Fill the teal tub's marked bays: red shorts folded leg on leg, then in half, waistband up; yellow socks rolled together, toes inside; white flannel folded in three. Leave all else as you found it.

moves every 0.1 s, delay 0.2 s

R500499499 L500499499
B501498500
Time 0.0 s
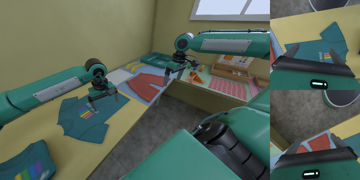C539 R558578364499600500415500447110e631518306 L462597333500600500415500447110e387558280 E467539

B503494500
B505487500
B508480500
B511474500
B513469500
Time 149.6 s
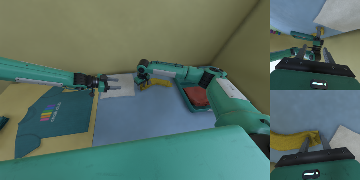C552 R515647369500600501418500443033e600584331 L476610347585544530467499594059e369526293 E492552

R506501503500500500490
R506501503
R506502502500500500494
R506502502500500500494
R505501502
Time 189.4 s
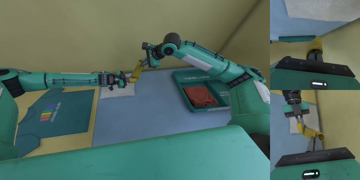C552 R512590372449576540487447584004e623575319 L500620367585538537470476592004e377563306 E492552

R501502491501500501500 L500500500492496496500
R501504487502500501500 L500500500488494494500
R501505485502501501500 L500499499484493493500
R501507485502501501500 L500499499483493492500
R500507485503501502500e507503493 L500499499483493492500
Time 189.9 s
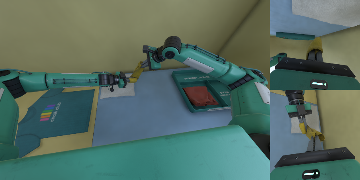C552 R512592368449575542487445583004e625576317 L500620367585538538463491592004e377564306 E492552

R499508486 L500499499483492492500
R499508487502501501500 L500499499484492492500
R498508488502501501500 L499500498484493492500
R498508489503501501500 L499499499483493492500
R498509489503501501500 L500498499483492493500
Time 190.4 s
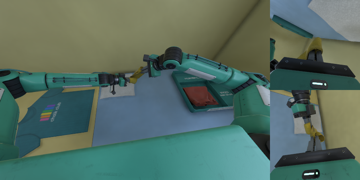C552 R512597361448571547491441580004e629579313 L500620367585537537451530582004e377565306 E492552

R497509490503501501500 L501499499483492493500
R496510492502501501500 L500500499483493492500
R496509493502501502500 L499499499484493492500
R497509494503501502500 L500499499484492492500
R497509494503502501500 L500499498483492492500
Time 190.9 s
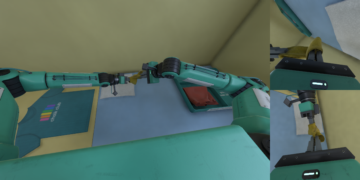C552 R511602357447569550493438578004e629582312 L500620367585537537447558562004e377564307 E492552

R496510495502501501500 L500499498483493492500
R496509496502501501500e496514497 L500500499483493493500
R496509498503501501500e495518496 L500499499484493493500
R495508498503501501500e494519496 L500499498484492492500
R495507499503501502500e494518495 L500499498483492492500
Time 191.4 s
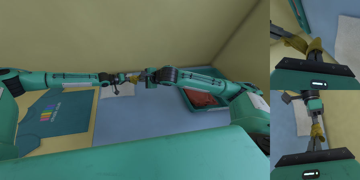C552 R508609355447565555496433574004e627591310 L500620367585538537451582529004e377563307 E492552

R495507500503502501500e494517496 L500499498483492492500
R496507501503502501500e494517496 L501498499484492492500e500506499
R495506501502501501500e494517495 L500500498484493492500e501502501
R496504500502501501500e494515496 L501499498487494494500
R498502500e496512496 L501498498491496496500
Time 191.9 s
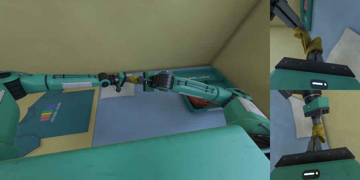C552 R506613355447561559499430571004e624600307 L500621367585537538462592494004e376566306 E492552

R499501499501500501500 L501498498495498498500
hold
R500499499 L501499498
hold
hold
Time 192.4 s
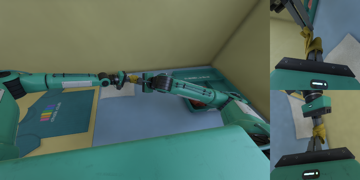C552 R505614355447559560500429570004e623604306 L500620367585538537465593485004e377565306 E492552

hold
hold
L502499497
Le503494504
L501499497
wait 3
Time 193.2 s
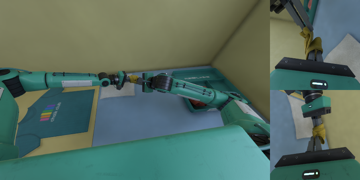C552 R505614355447560560500429570004e623603306 L500620367585538537465593485004e377563307 E492552

R497504499e492510498 Le499510497
R494509500e488522494
R493511502501501500500e488521494
R494509502501501499515e490516496
R497505501500500499508e494509497
Re498503499
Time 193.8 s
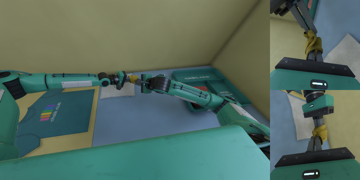C552 R503618356447559561500429570004e619611304 L500620367585538537465593485004e377566306 E492552

hold
hold
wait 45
R500499498500500500510
R501498497
R502496497e500506496
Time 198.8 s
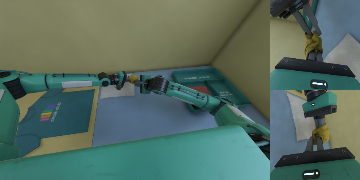C552 R502619357447560560500429570013e618612303 L500620367585538537465593485004e377566306 E492552

R505494494e498511491
R508491490500500500504e500511489
R511488487
R512486485501500500514
R513485485e508500492
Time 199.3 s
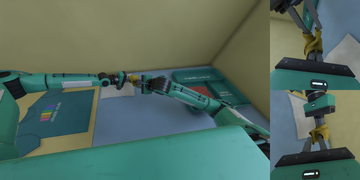C552 R505617354447560560500429571027e618616300 L500620367585538537465593485004e377566306 E492552

R512485485500500500510e503506491
R510488488e503503493
R507491491e504498497
Re503498499
hold
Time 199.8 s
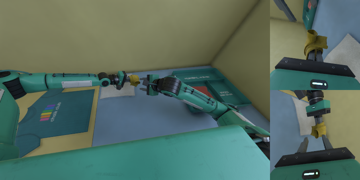C552 R512609346447560560500429570051e623616295 L500620367585538537465593485004e377566306 E492552

hold
hold
hold
hold
R499499499
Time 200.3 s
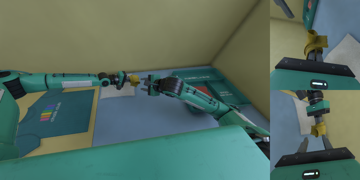C552 R512608346447560560500429570051e623615295 L500620367585538537465593485004e377566306 E492552

hold
hold
hold
R502498499497499499505
R505495499494498499508
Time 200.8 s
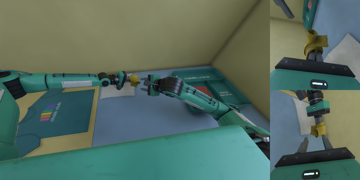C552 R512608346447560560500429570051e623615296 L500620367585538537465593485004e377566306 E492552

R507493500490496498500
R507492500488494497505
R506493500487494497500
R504494500486494497504
R501496502486494497500
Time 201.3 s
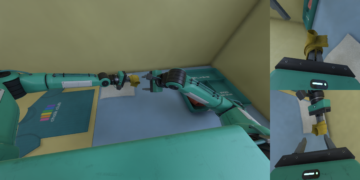C552 R514606346446569548494439579064e625610299 L500620367585538537465593485004e377566306 E492552

R499498505487494497500
R496499512489494497500
R493499518490495497500
R491499521492495497500
R490499521493496497504
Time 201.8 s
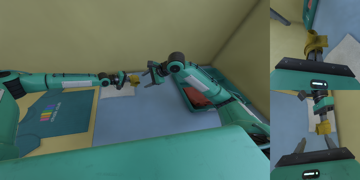C552 R514604350446581521481463591068e619604310 L500620367585538537465593485004e377566306 E492552

R491499521493496497500
R490500520493496498500
R488502519493496498500
R487505517493497497500
R486511513495497497500
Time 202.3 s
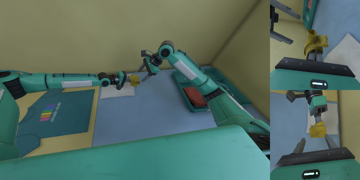C552 R509605362448586504471478593072e607601320 L500620367585538537465593485004e377566306 E492552

R486516508497498498500
R486519504498499499500
R487520501
R487521499500500500500
R488521498e493507499
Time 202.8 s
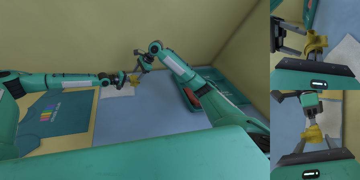C552 R502613368452587495467487593072e598603323 L500620367585538537465593485004e377566306 E492552

R489520498500500500500
R491518498
R493514498
R495509499
R498504499
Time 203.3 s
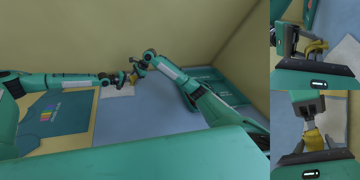C552 R496625367452588494466488593072e595607322 L500620367585538537465593485004e377565306 E492552

hold
hold
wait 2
R500500499500500500491
R500500500500500500487
R502500501
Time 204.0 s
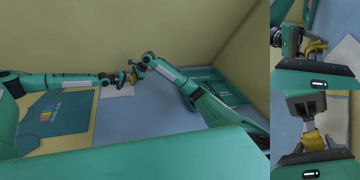C552 R495626367452587494467488593072e595608322 L500620367585538537465593485004e377565306 E492552

R504500501
R506502502
R507502502500499501494
R507502502
R506501501500500500490
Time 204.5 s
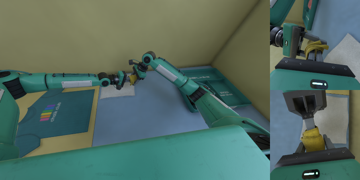C552 R496627368452588494467488593059e596608321 L500620367585538537466593485004e377566306 E492552

R504501499500500500490
R503500497500500500490
R502499496501500500490
R502499497501500500490
R501499497500500500490
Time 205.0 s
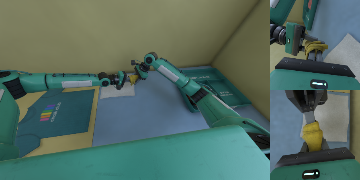C552 R499628368451587493466488593036e598609320 L500620367585538537465593485004e377566306 E492552

R501499498500500500490
hold
R500499499501500500490
R501499498
hold
hold
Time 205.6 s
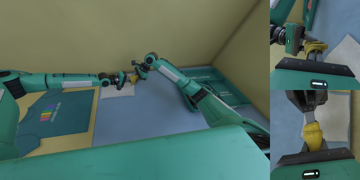C552 R499628368452587493466488593032e598609320 L501620366585538537465593486004e377565306 E492552

hold
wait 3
R500499498501501500507 L499498501499498499514e499506499
L498498502499498499505e498513496
R500500498501500500507 Le498509497
hold
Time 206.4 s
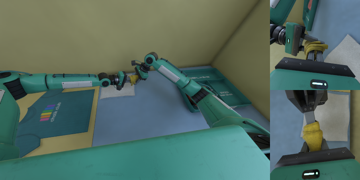C552 R500628368452587494467488593034e598609320 L501620366585538537466593485012e377566306 E492552

L498498502
L497497501
L496497501e500496500
L496497501e500496500
L496497500e499499499
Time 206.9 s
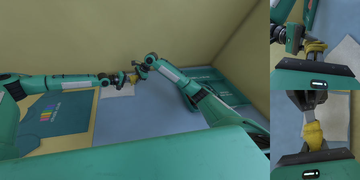C552 R500628368452587494466487593033e598609320 L500620366585537537466593484007e376567305 E492552

L495497500e497502497
R501499498500500500507 L495497499e496505496
R500499498 L497497499e497509496
R500499498500500500497 L498498498500499500500e497510496
L498498498e497509496
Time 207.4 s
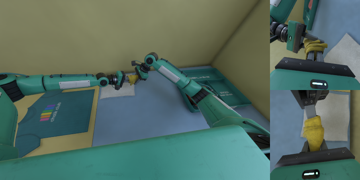C552 R500628368452587495467487593029e599609319 L498619366585537537466593484007e374568303 E492552

R500499499500500500497 Le499507498
hold
R500499499500500500497
hold
R500499499501500500497
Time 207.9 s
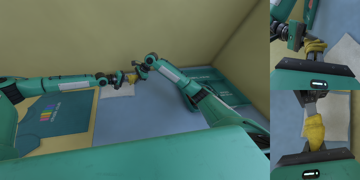C552 R500628368452587494467488593021e599609319 L497619366585537538466593484007e373570302 E492552

hold
R500499499500500500497 L501499498
hold
R500499499500500500497
hold
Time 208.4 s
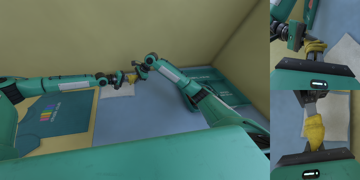C552 R500628368452587495467487593017e599609319 L497619366585537538466593484007e373570302 E492552

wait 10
R500499499500500500492
R500499499499500500492
R500499499499499500494
R500499500500500500494
R501499500500500500495
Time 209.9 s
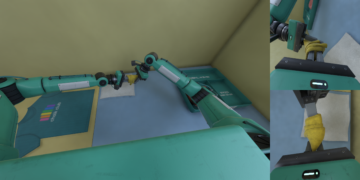C552 R500628367452587494466488593011e598609320 L497619366585537538466593484007e373570302 E492552

R501499499500500500495
hold
hold
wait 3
L502499496505502502500e500509498
L503499495510505504500e499515496
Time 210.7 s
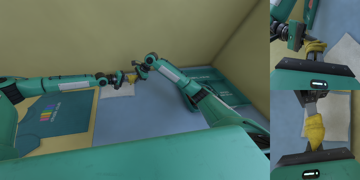C552 R500628367452587494466488593010e598609320 L497619366585537538466593484007e373570302 E492552

L503500495512506506500e500516496
L502500496514507507500e501515497
L502499497515507507500e502509499
R499498500 L502499497516507507500
L502499497516507508500
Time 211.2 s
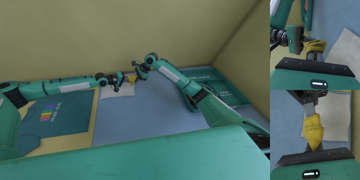C552 R500629367452587494466488593010e599609319 L498619366585537538459591503007e372577300 E492552

L501500496515507508500
L500499496514507507500
L499498496513507506500
L498497496511505505500
L498497496509504504500
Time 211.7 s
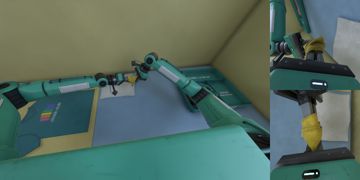C552 R500629367452587494466488593010e598609319 L497619365585537538450579534007e372576300 E492552

L498498496507503503500
L497498496504502502500
L497497497502501501500
L498497497
hold
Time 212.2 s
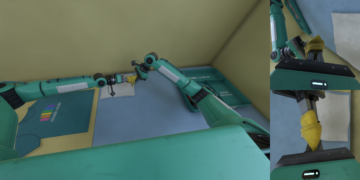C552 R500628368452587494466488593010e598609320 L495618364585537537448569550007e370575298 E492552

hold
hold
hold
R501499500 L501499498499499500497
L501499498497498499500
L502499499494498498500
